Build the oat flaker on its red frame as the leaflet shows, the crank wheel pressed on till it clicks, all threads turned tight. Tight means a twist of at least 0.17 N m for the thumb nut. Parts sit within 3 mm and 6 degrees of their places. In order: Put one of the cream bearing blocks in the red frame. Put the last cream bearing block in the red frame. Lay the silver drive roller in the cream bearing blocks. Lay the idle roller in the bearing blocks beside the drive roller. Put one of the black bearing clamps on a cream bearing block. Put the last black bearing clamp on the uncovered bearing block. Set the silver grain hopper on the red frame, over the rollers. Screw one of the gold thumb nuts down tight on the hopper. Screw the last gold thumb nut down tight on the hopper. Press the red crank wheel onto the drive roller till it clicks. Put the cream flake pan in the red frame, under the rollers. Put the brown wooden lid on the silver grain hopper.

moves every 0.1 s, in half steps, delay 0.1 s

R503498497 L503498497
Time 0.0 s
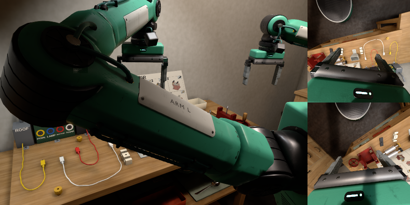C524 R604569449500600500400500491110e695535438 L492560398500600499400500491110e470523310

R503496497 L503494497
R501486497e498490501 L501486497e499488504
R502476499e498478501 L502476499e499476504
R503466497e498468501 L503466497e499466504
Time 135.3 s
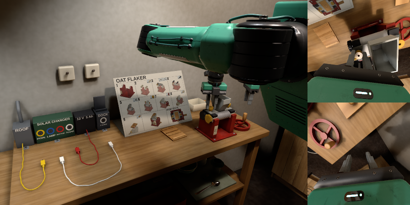C524 R644630548500600501502499600046e710540489 L573617491499600500600501490023e500530443

L499498492500568500500
L499498492500524500500
hold
hold
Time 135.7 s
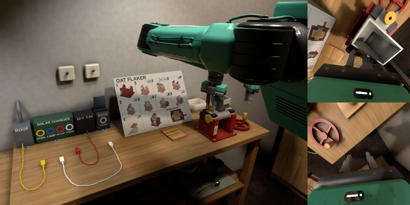C524 R645630548500600501502499600046e710540489 L573617491500600501581501441023e499529443

L499498492500488500510e506494504
L499498492500470500506e503498501
L498498494500436500500e503504501
L497500497500406500500
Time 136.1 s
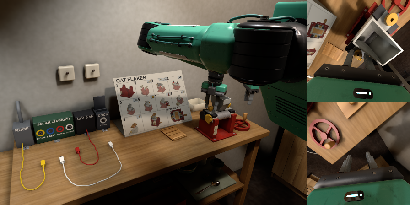C524 R644630548500600501502499600046e710540489 L573617490500600501587501450029e499529443

L499500498500392500500
L499498498500388500500e503508501
L499498496500388500500
L499498496500388500500
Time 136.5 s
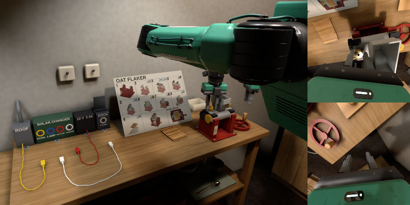C524 R644630548500600501502499600046e710540489 L573617490499600500594501534029e499530443

L497498497500390500500e499512498
L497498499500390500500
L499498498500390500500e499512498
L499500496500388500500
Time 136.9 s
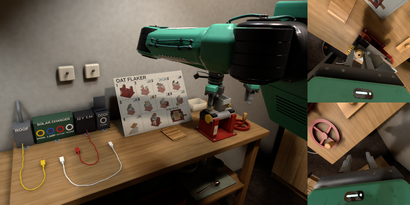C524 R644630548500600501502499600046e710540489 L573617490499600500548501588029e499532442

L499498496502390499500e499510498
L499498496502390499500
L499498498499390498500e499510498
L497500499499390498500
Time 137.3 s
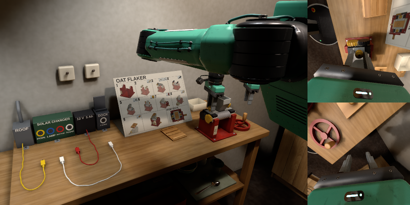C524 R644630548500600501502499600046e710540489 L573617490499600500467499594029e498535442

L497498499500390500500
L499498496500388500500e499516496
L499498496500390500500
L499498496500390500500e502512499
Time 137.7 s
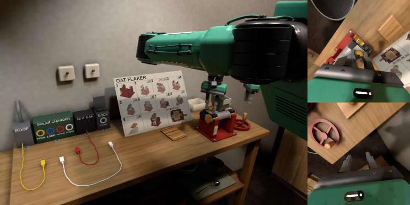C524 R644630548500600501502499600046e710540489 L573617490499600500404499529029e498538441

L499498496500390500500
L499498498502388499500
L499500498502388499500e501516497
L499498496500390500500
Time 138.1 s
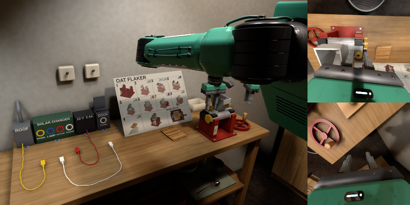C524 R644630548500600501502499600046e710540489 L573617490499600500409499458029e497541440

L499498496499388498500e501514497
L499500496499398498500
L499498498502438499500
L499498496500476500500
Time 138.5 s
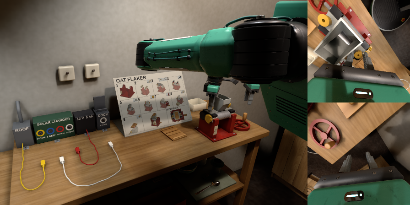C524 R644630548500600501502499600046e710540489 L573617490500600500468500405029e497543439

L499498496500496500500
hold
L499498498500502500485
L497498499500512500500
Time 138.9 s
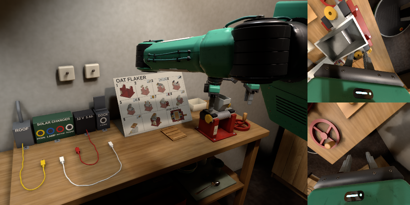C524 R644630548500600501502499600046e710540489 L573617490500600500478500402029e497544439

L499498498500530500500
L499498496500562500500
L499498496500594500500e505484507
L499498496500608500500
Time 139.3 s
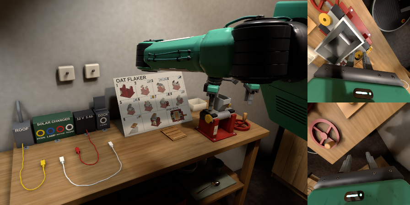C524 R644630548500600501502499600046e710540489 L573617490500600500446500416023e497542440

L499498496500610500500
L499498496500610500500e505484507
L499498496500612500500
L499498496500610500500
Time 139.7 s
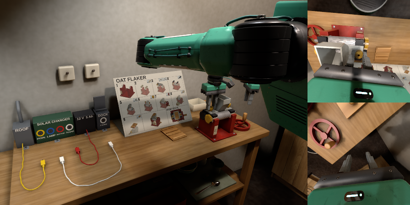C524 R644630548500600501502499600046e710540489 L573617490500600499402500483023e498539441

L499498496502610499500e506490506
L499498496502610499490
L499498496500612500500e506488506
L499498496500612500500
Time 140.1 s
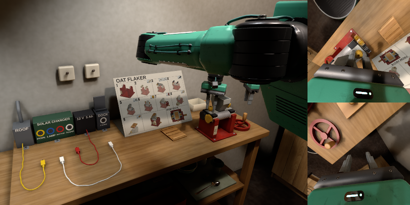C524 R644630548500600501502499600046e710540489 L573617490499600499421500561022e498536441

L499498496502610499500e506488506
L499498496502610499500
L499498496500610500500
L501498496500610500500e503492503
